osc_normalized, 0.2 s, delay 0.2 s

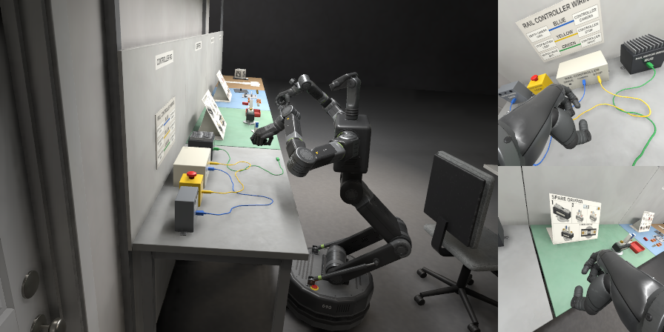R 451 -363 1124, 20 22 -95, 84 -54 5, 15, tips 17 26 107, 17 68 108, 7 43 74, -10 40 66, -21 39 59. L 452 219 1045, 19 -26 -95, -89 -46 -5, 14, tips 17 -26 106, 17 -68 108, 6 -43 74, -10 -40 66, -22 -39 59. Base. Camera 147 1899 1590, 19 -91 -36, -97 -23 7

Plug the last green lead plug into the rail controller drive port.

[0.000, 0.000, 0.000, 0.000, 0.000, 0.000, 0.69, 0.000, 0.000, 0.000, 0.000, 0.000, 0.000, 0.000, 0.000, 0.000, 0.000, 0.000, 0.000, 0.000, 0.000, 0.000, -0.059, -0.262, -0.110, -0.012, -0.002, -0.044, 0.71, 0.000, 0.000, 0.000, 0.000, 0.000, 0.000, 0.000, 0.000, 0.000, 0.000, 0.000, 0.000, 0.000, 0.000, 0.000, 0.000, 0.000, 0.000]
